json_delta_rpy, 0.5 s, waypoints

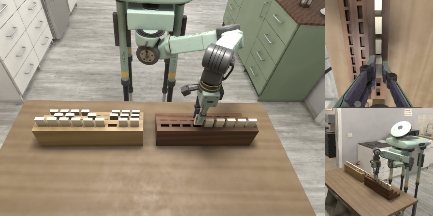R 644 175 156, 0 0 -100, 100 0 0, 11. Base. Camera 1135 -19 742, -67 8 -74, 4 100 7

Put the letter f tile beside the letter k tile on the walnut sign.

{"arm": {"position": {"x": -0.6, "y": 0.0, "z": -4.7}, "rotation": {"roll": 0.0, "pitch": 0.0, "yaw": 0.1}, "grip": 0.00}, "base": {"forward": 0.0, "left": -0.1, "turn_left": 0.0}}
